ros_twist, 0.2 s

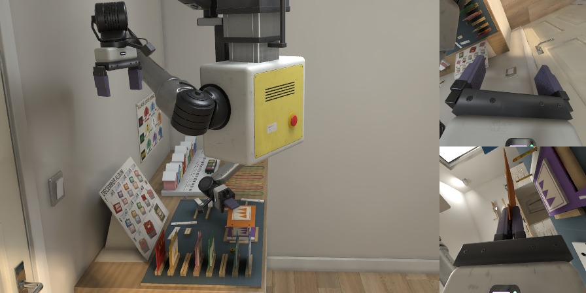R 258 -213 104, -94 27 -21, 15 -23 -96, 5. L 140 391 671, -3 -1 -100, -1 100 -1, 94. Base. Camera -829 1178 855, 61 -74 -27, -78 -63 -3

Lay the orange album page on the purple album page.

right_twist: {linear: {x: 0.006, y: 0.004, z: -0.016}, angular: {x: -0.05, y: 0.04, z: 0.00}}
right_gripper: {position: 0.000}
left_twist: {linear: {x: 0.000, y: 0.000, z: 0.000}, angular: {x: 0.00, y: 0.00, z: 0.00}}
left_gripper: {position: 0.094}
cmd_vel: {linear: {x: 0.000, y: 0.000}, angular: {z: 0.00}}
